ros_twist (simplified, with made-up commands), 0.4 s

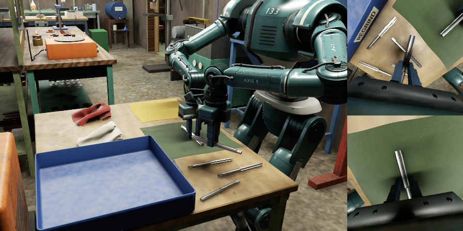R 374 8 17, 0 -1 -100, 100 1 0, 24. L 413 211 88, 1 1 -100, -87 -49 -1, 15. Base. Camera 873 958 518, -37 -85 -37, -92 40 2

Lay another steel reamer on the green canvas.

right_twist: {linear: {x: 0.002, y: -0.026, z: 0.067}, angular: {x: 0.00, y: 0.00, z: 0.00}}
right_gripper: {position: 0.024}
left_twist: {linear: {x: -0.001, y: -0.029, z: -0.007}, angular: {x: 0.00, y: 0.00, z: -0.31}}
left_gripper: {position: 0.000}
cmd_vel: {linear: {x: 0.000, y: 0.000}, angular: {z: 0.000}}
